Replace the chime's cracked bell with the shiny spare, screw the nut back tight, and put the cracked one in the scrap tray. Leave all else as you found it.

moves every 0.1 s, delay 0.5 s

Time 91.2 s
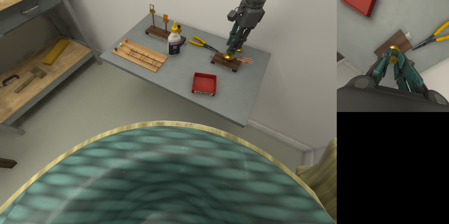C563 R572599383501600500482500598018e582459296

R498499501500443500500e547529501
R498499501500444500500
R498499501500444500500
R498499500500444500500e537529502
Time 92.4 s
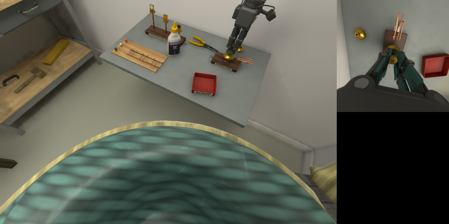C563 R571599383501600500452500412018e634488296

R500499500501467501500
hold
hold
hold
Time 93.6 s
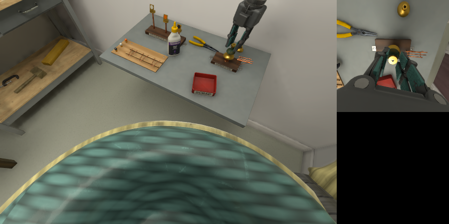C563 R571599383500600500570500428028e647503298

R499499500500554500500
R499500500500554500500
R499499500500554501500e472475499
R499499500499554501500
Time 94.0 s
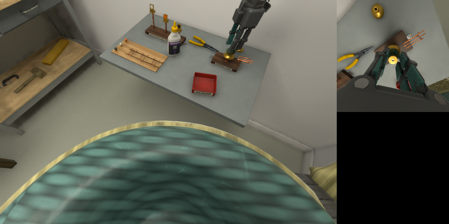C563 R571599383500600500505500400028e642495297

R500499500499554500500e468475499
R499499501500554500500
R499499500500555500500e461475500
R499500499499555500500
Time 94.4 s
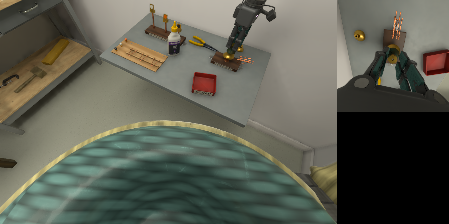C563 R571599383500600500438500421028e632485296

R499500500499554500500e456478501
R499500501500554500500
R499499500500554500500e455483501
R499499500500554500500
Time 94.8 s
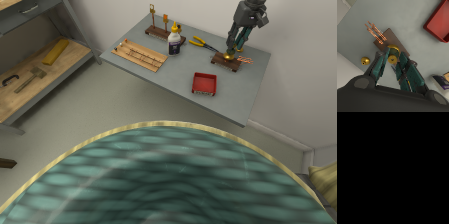C563 R571599383500600500400500491028e618474295

R500500500499554500500
R499500500499554500500e452490503
R499499500500554500500
R500500499500554500500
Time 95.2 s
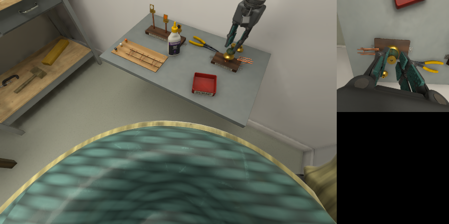C563 R571599383500600500433500574028e599464295

R499500500500554500500e452498505
R499500500500554500500
R500500500499554501500
R500500500499554501500
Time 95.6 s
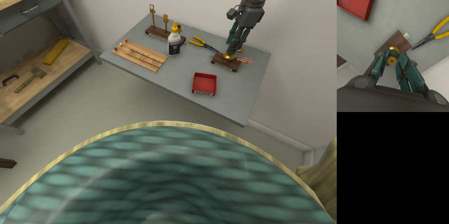C563 R571599383500600500509500600028e578459296

R499500500500554500500e452508507
R499500499500550500472
R499500499500529500500
R498500500499504500500
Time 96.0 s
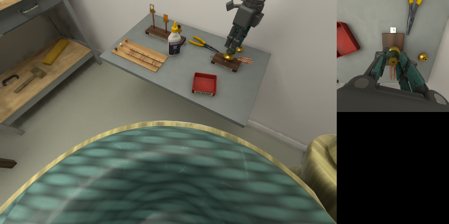C563 R571599383500600500579500562028e557457298

R496500501500476500500
R496499501500454500500e541491493
R496499501500445500500e552490492
R496499501501444501500e554492492
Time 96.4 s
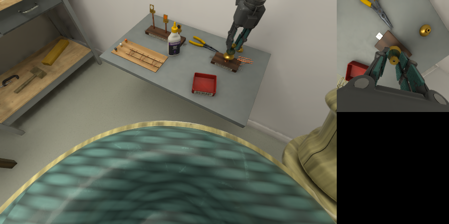C563 R571599383499600501599501487025e537461301

R496499501501444501500e555495493
R496499501501443501500e556498493
R496499501500443501500e557501494
R496499501500443501500
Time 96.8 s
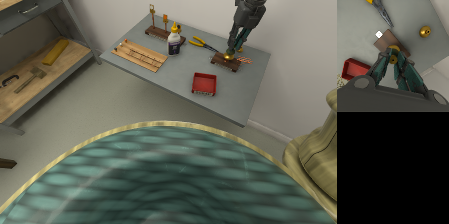C563 R572599383500600500600500502018e542460300

R496499501500443501500
R497499501500444502500e557510496
R497499501500444502500
R497499501500443501500e558517497
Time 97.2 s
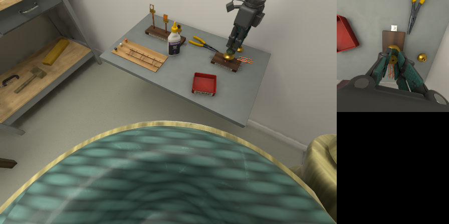C563 R572599383501600500559500581018e562457298

R497499501500443501500
R497499501500444501500
R498499501500444501500e552525499
R498499501500443501500
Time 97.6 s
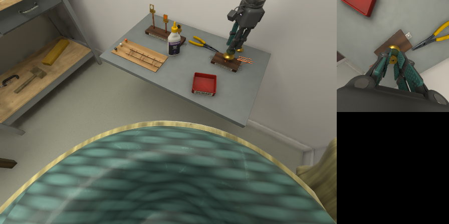C563 R572599383501600500482501598018e583460296

R498499500500443501500
R498499500500444501500e544529501
R498499500500444501500
R499499500500443501500e537531502
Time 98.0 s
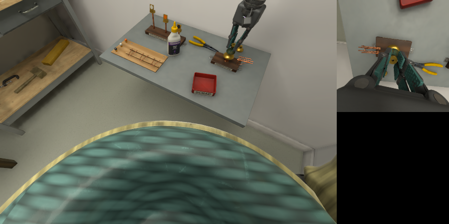C563 R571599383501600500416501554018e604466295

R499498500500443501500
R499498500500444501500e531530502
R499497500500444500500
R499497500500444500500e525528502
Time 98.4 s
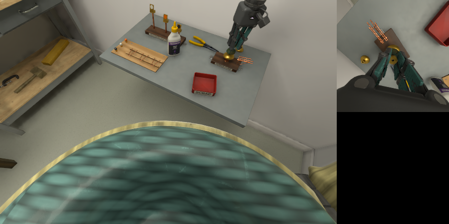C563 R571599383501600500401501485018e622477295

R499497500500444500500
R500496500501444501500
R500496500501444501500e518523500
R500495500501448500500e517523501
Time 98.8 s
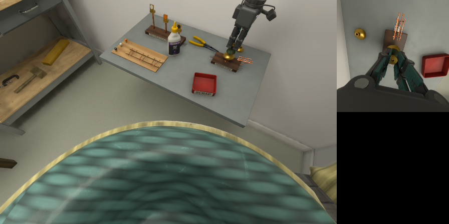C563 R571599383501600500452500412018e635488296

R500495500501467500500e511515500
R500495500500487501500e505505499
Re502501498
hold
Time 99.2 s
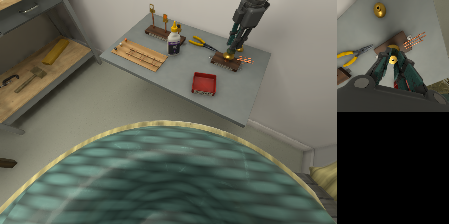C563 R571599383501600500531500405018e644498297

R500499499500500500500
hold
hold
hold
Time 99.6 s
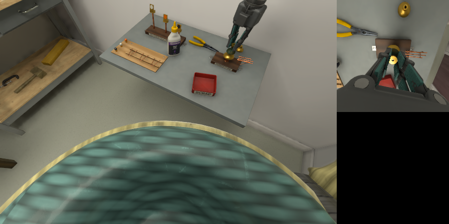C563 R571599383500600500573500431018e648505298

R500499500500500500500
hold
hold
hold
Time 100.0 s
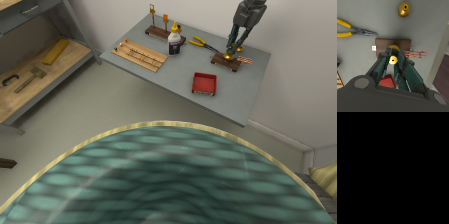C563 R571599383500600500572500431018e648504298

R500499500500500500510
R500497500500501500500
R500496500501505500500
R499496500501524500500
R499499500500544500500e489484498
R499500500499553500500
R500500500499555500500
R500499500500555500500e482477497
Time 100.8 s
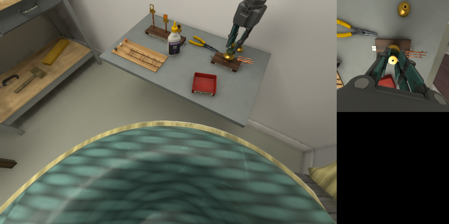C563 R571599383500600500572500430029e648504298

R499500500500555500500
R499501500500555500500e478476498
R499500500500555500500
R499499500500555500500e473474498
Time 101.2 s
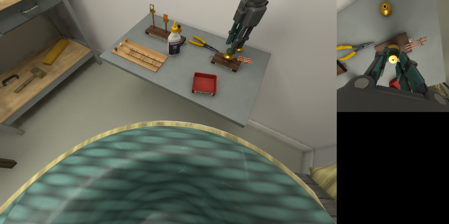C563 R571598383500600500525500403028e644498297

R499499500500555500500
R499500500499555501500
R499500500499555501500e464475499
R499500500500555500500e462476500
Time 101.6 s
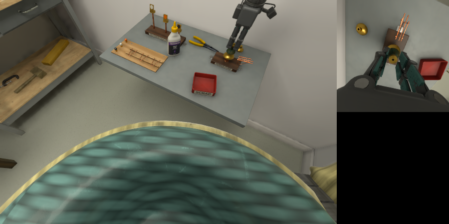C563 R571598383500600500446500416028e635488296

R500500500500551500472
R500499500500530500500
R500499500500504500500
R498500501500476500500e520512501
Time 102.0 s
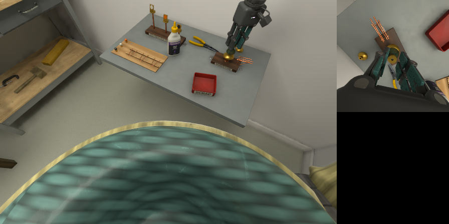C563 R571599383500600500401500484028e621476295

R498500500500455500500
R498500500500445500500e542526501
R499500500500443500500
R499500500500443500500e539530502
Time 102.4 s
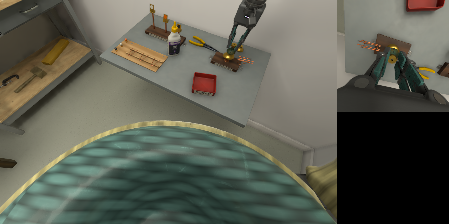C563 R571599383500600500412500547023e608468295

R499500500501443500500
R499500500501443501500
R499499500500444500500e530529502
R499499500500444500500
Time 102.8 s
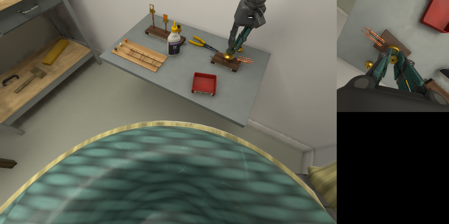C563 R571599383501600500400501498018e619474295

R500499500500444500500
R500498500501445500500e521525501
R500498500501445500500
R500499500500446500500e517523502
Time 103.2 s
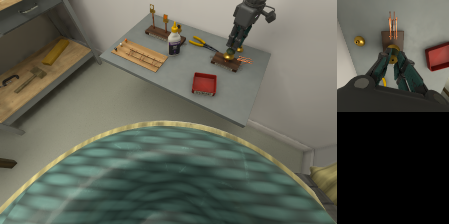C563 R571599383500600500435500424018e633486295

R500499500500449500500
R500500500500467500500
R500499500500488500500
hold
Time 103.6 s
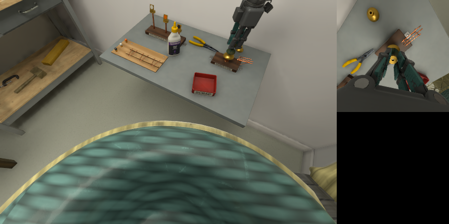C563 R571598383501600500512500401018e643497297

hold
R499493499
R500487497
R501488484500503500500e508498486
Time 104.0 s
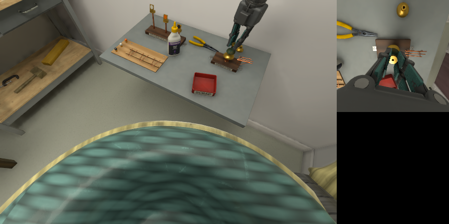C563 R571598383500600500570500429018e648504297

R502495469500505500500e514500478
R504506459500506500500e517502474
R504517456499508500500e517506476
R503527458499508500500e516509480
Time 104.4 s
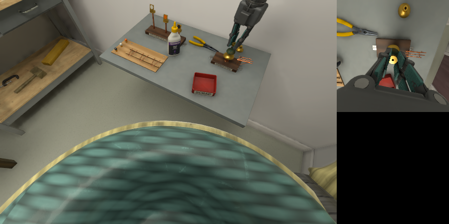C563 R571597383500600500573500432018e648504297

R503532461499508500500e515511484
R503536465499508500500e513513489
R503538470500508500500e511513493
R502535479500506500500e506511500
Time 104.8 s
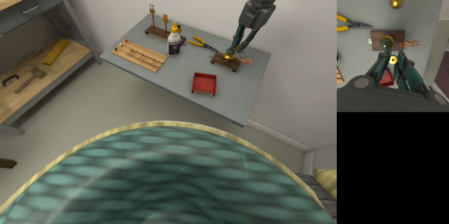C563 R572595372500600501569501427018e653504288

R500530488500504500500e502508506
R499521495e500506507
R500512499500501499500e499504506
Re500502503
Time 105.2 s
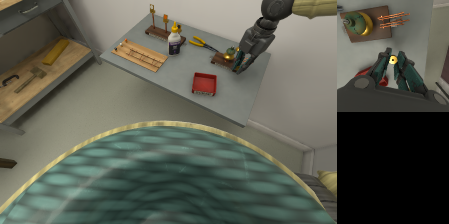C563 R574608355500600500559500419018e660508281

R500504500
hold
hold
R500500500
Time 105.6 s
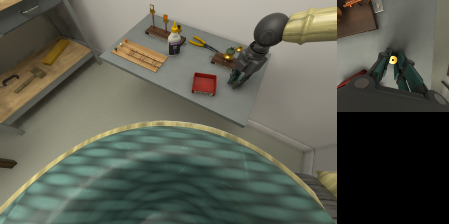C563 R575621348500600500554500416018e662512282

hold
hold
hold
hold
hold
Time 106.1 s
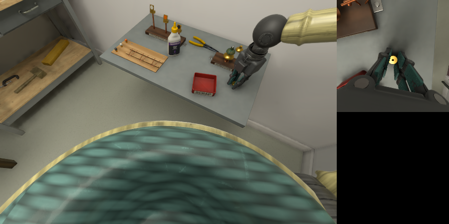C563 R575622349500600501553500415018e662513283

hold
hold
R500500500500500500515
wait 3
R499499500
hold
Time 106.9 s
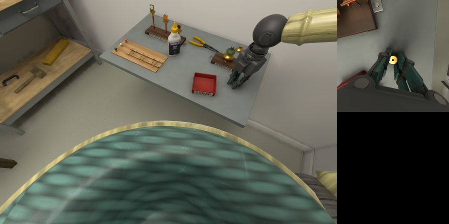C563 R575622348500600500553500415018e662512283

hold
R500498500
R500491500500501500500
R499481502500502500500
R497469511500505500500
R495461522500507500500e491485500
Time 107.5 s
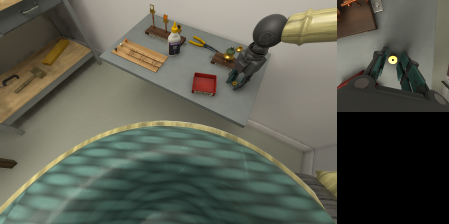C563 R575622348500600500553500415033e662512283

R492460530500508500500e486484508
R492463534500508500500
R491468539500508500500
R490473542500507500500
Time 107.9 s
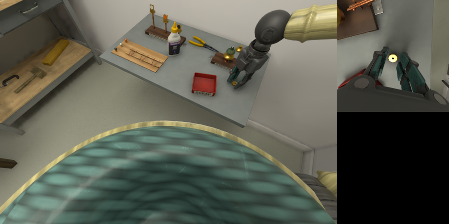C563 R575619348500600500553500415033e661511281

R490484542500507500500e477490527
R491494540500507500500e480496527
R494508527500505500500
R497517513
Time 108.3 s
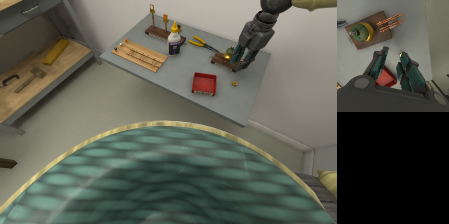C563 R572601361500600501542500409033e656503283

R499519503501501500500
R500516500501501500485
R500510499
hold
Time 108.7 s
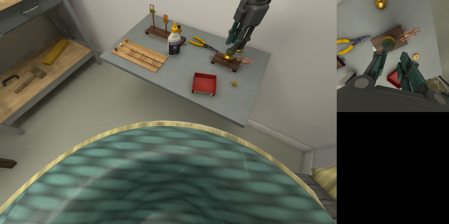C563 R568594378500600500532500405033e646498295

R500500500
R500500500500500500482
hold
hold
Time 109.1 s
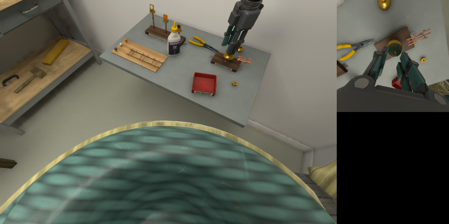C563 R567600382500600500529500404033e643500299

hold
hold
hold
R499491500
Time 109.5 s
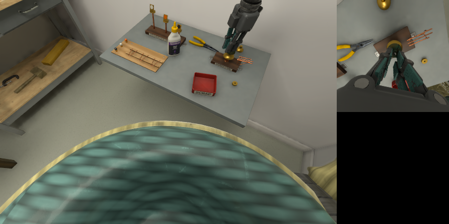C563 R567602382500600500529500404012e643500299

R499482500
R499477499e502496493
R499477498
R496479494500501501500
R490483487500503500500
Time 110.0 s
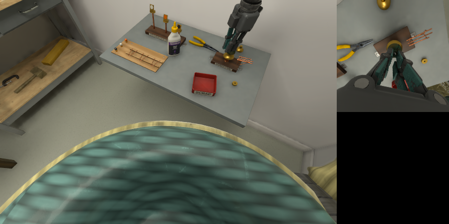C563 R567602382500600500529500404012e643500299

R481495477500505500500
R474507468500506500500
R471514463499507500500e493491499
R470517462499507500500e492491501
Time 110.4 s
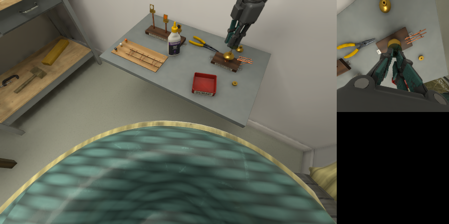C563 R567593382500600500529500404012e644498296

R470520463500507500500e489490503
R470521463500507501500
R471522464499507501500
R474523467499507501500
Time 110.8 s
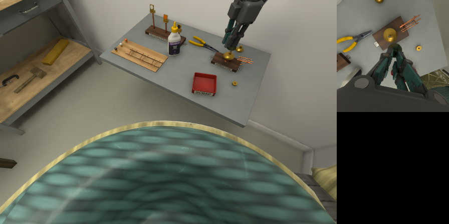C563 R560591372500600501523501403012e642493293

R481521475500505500500e485494511
R488516485500503500500e490499510
R495509494499502501500e496501506
hold
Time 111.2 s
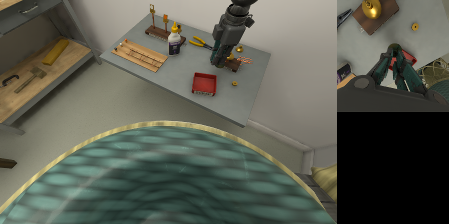C563 R547599356501600501512501401012e637488294

hold
hold
R499500500
hold
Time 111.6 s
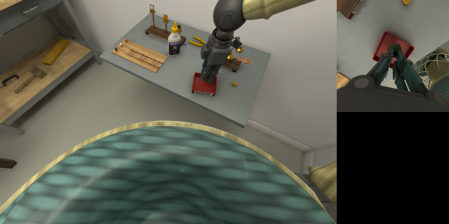C563 R539608345501600501505501400012e630485299

hold
hold
R500507502
R500514504
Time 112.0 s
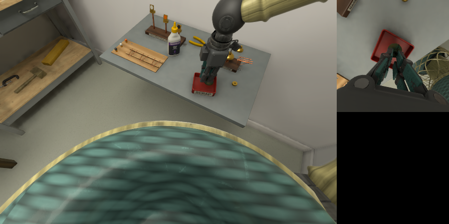C563 R539609344500600500504500400012e630485299

R500517504
R500514502
R500511500501500500500
R500508500e499503505
Re500503503
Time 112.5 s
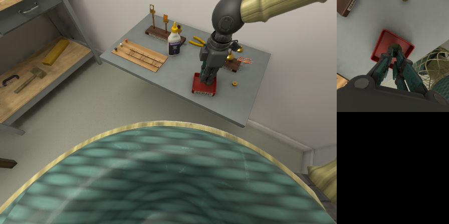C563 R539610345500600500504500400012e629486300

hold
hold
R500500500
hold
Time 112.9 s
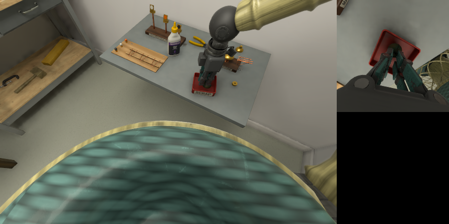C563 R539616346500600500504500400012e627487304

hold
hold
R499500500500500500516
hold
hold
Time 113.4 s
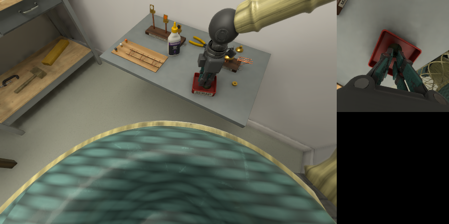C563 R539617346500600500504500400012e627488305

hold
hold
hold
R500489500
R502478502500501500500
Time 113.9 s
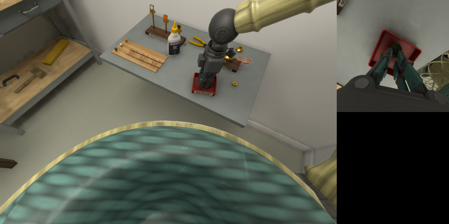C563 R539617346500600500504500400015e627488305

R511469512500503500500
R520467524500504500500e519502480
R527470532500504500500e520506484
R529475534499504500500e517507489
